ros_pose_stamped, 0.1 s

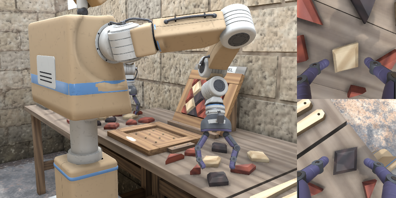R 242 -423 135, -27 -34 -90, -78 62 0, 68, tips 0 -43 146, 0 42 147. L 454 421 121, 0 0 -100, -39 92 0, 68, tips 0 43 146, 0 -42 147. Base. Camera -424 -1027 487, 56 81 -17, 82 -57 -1
right_pose: {position: {x: 0.2415, y: -0.4230, z: 0.1351}, orientation: {x: 0.423, y: -0.878, z: 0.097, w: 0.203}}
right_gripper: {position: 0.0684}
right_thumb: {thumb_x: 0.0000, thumb_y: -0.0431, thumb_z: 0.1462}
right_index: {index_x: 0.0000, index_y: 0.0419, index_z: 0.1465}
left_pose: {position: {x: 0.4542, y: 0.4211, z: 0.1214}, orientation: {x: 0.198, y: -0.980, z: -0.002, w: 0.001}}
left_gripper: {position: 0.0680}
left_thumb: {thumb_x: 0.0000, thumb_y: 0.0429, thumb_z: 0.1463}
left_index: {index_x: 0.0000, index_y: -0.0417, index_z: 0.1467}
base: {forward: 0.0000, left: 0.0000, turn_left: 0.000}

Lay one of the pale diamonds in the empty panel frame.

right_pose: {position: {x: 0.2416, y: -0.4230, z: 0.1351}, orientation: {x: 0.423, y: -0.878, z: 0.097, w: 0.203}}
right_gripper: {position: 0.0682}
right_thumb: {thumb_x: 0.0000, thumb_y: -0.0430, thumb_z: 0.1462}
right_index: {index_x: 0.0000, index_y: 0.0422, index_z: 0.1465}
left_pose: {position: {x: 0.4548, y: 0.4205, z: 0.1041}, orientation: {x: 0.202, y: -0.979, z: -0.001, w: 0.001}}
left_gripper: {position: 0.0687}
left_thumb: {thumb_x: 0.0000, thumb_y: 0.0428, thumb_z: 0.1465}
left_index: {index_x: 0.0000, index_y: -0.0421, index_z: 0.1467}
